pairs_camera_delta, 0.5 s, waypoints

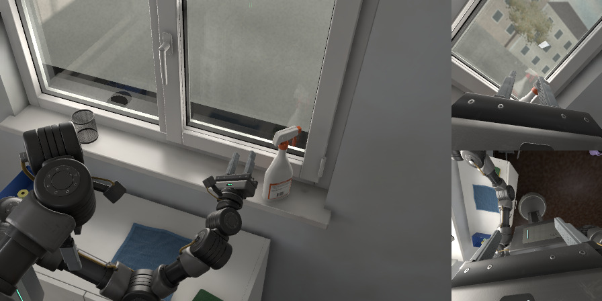R -259 150 834, -3 73 68, 7 68 -73, 110. L 51 17 1315, 27 -82 50, 81 -8 -58, 44. Camera 2242, 3 -73 -68

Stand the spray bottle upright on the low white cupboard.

R: position x=+0 y=+0 z=+0 | L: position x=+42 y=+17 z=+20 rotation rx=-7.0 ry=-7.8 rz=+32.5
